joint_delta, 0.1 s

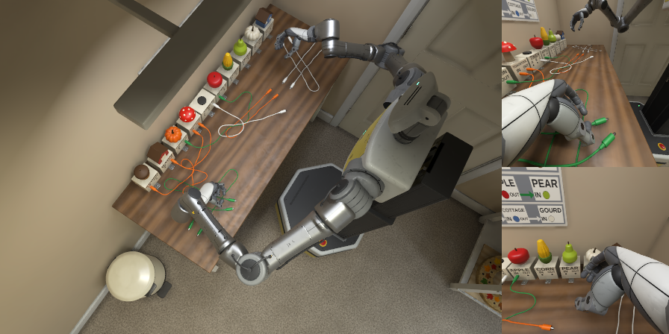R joints 14 47 -16 129 34 -73 76, 599 -271 173, 18 51 -84, 94 -34 0, 40, tips 14 23 134, 25 79 135, 6 79 135, -11 80 131. L joints 24 66 -32 89 118 -82 -45, 467 388 33, -51 -21 -84, -37 93 -1, 5, tips 17 -35 122, 19 -66 123, 7 -47 80, -11 -44 71. Torso joints 766. Base. Camera 274 631 1513, 11 -27 -96, -84 -54 6

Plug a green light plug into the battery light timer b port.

R500500500500500500500499t500500500i500500500m500500500r500500500 L499500499503497502503502t500502500i499498500m500500500r500500500 B500500500
